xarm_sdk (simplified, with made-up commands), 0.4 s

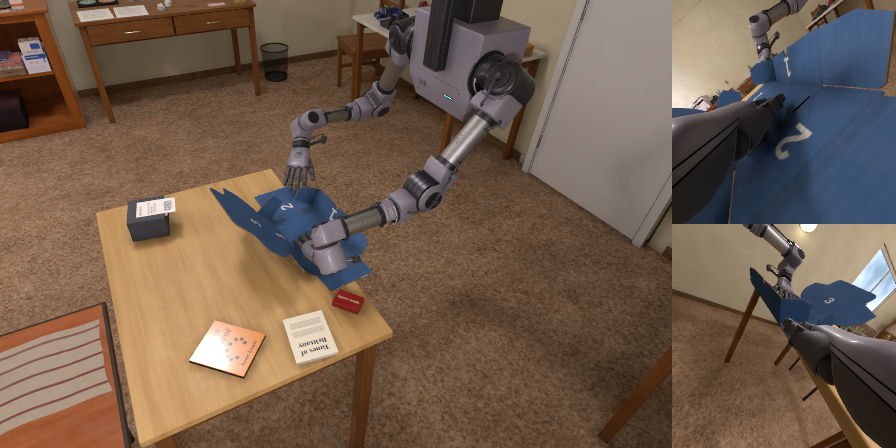R 403 -260 746, 6 28 -96, 56 78 26, 30, tips 55 104 74, 30 143 97, 5 154 101, -20 145 97, -44 121 87. L 531 106 723, -3 -25 -97, 17 95 -25, 30, tips 55 -104 74, 30 -143 97, 5 -154 101, -20 -144 98, -44 -122 85. Base. Camera 970 992 1702, -38 -67 -64, -88 47 2
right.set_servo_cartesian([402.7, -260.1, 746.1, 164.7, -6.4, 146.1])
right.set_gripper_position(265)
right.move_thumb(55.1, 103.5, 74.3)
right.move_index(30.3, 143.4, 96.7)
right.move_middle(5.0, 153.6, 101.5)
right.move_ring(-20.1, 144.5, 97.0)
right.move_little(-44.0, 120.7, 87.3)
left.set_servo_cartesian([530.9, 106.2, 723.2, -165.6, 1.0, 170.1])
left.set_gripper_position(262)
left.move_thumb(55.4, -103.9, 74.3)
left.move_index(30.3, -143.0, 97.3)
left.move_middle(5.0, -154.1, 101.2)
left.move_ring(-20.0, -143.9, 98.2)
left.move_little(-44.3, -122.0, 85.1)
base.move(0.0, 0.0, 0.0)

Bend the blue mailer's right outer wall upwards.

right.set_servo_cartesian([345.6, -247.9, 708.2, 158.8, 0.0, 133.7])
right.set_gripper_position(263)
right.move_thumb(55.9, 103.9, 74.3)
right.move_index(30.4, 143.1, 97.1)
right.move_middle(5.0, 153.4, 101.6)
right.move_ring(-20.1, 145.0, 97.4)
right.move_little(-44.2, 122.7, 84.1)
left.set_servo_cartesian([523.8, 114.9, 706.5, -170.9, -0.3, 170.4])
left.set_gripper_position(131)
left.move_thumb(55.2, -103.5, 74.2)
left.move_index(29.2, -134.7, 105.7)
left.move_middle(5.0, -125.0, 124.2)
left.move_ring(-19.0, -139.9, 103.2)
left.move_little(-44.5, -121.9, 85.2)
base.move(0.1, 0.0, 0.0)
